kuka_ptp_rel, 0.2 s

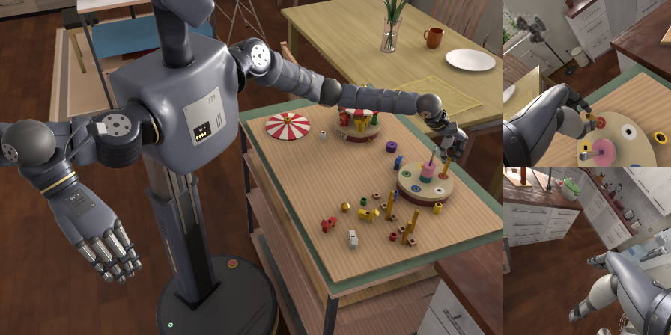R joints 67 124 -35 132 112 -71 20, 304 -408 1329, 0 0 -100, 100 0 0, 96, tips 15 -12 123, 21 106 124, 4 106 125, -13 107 122, -28 104 102. L joints 29 48 -9 68 27 -67 48, 592 590 993, 10 -12 -99, -60 -80 4, 7, tips 16 -30 124, 16 -61 126, 7 -44 67, -10 -42 59, -22 -41 54. Torso joints 845. Base. Camera 796 -569 1903, -51 54 -67, 76 65 -5

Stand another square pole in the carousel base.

R: PTP_REL {A1 0.01, A2 0.01, A3 0.11, A4 -0.02, A5 0.08, A6 -0.08, A7 0.00}
L: PTP_REL {A1 1.45, A2 3.62, A3 -0.15, A4 4.40, A5 5.00, A6 -3.99, A7 -3.23}
L: GRIP(10.0)
L: SET_thumb({thumb_x -0.6, thumb_y -1.6, thumb_z 0.0})
L: SET_middle({middle_x 0.0, middle_y 0.0, middle_z 3.0})
L: SET_ring({ring_x 0.0, ring_y 0.1, ring_z 2.5})
L: SET_little({little_x -0.1, little_y 1.0, little_z 1.2})
